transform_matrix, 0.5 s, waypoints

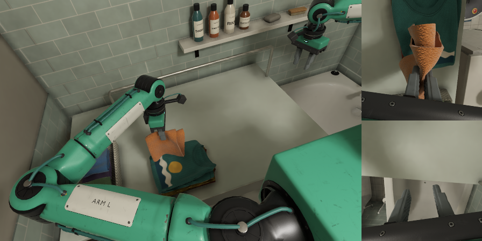R 581 -301 286, 1 0 -100, 97 25 1, 39. L 496 319 223, -10 2 -99, -96 25 10, 9. Base. Camera 5 320 820, 66 -10 -74, -29 -95 -13
right matrix: -0.250 0.968 0.011 0.581 0.968 0.250 -0.001 -0.301 -0.004 0.010 -1.000 0.286; gripper: 0.039
left matrix: -0.250 -0.963 -0.102 0.496 -0.968 0.249 0.023 0.319 0.003 0.105 -0.994 0.223; gripper: 0.009
base: 0.000 0.000 0.000

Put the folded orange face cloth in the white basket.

right matrix: -0.250 0.968 0.011 0.581 0.968 0.250 -0.001 -0.301 -0.003 0.010 -1.000 0.286
left matrix: -0.066 -0.968 -0.241 0.401 -0.998 0.067 0.005 0.490 0.011 0.241 -0.970 0.221; gripper: 0.005
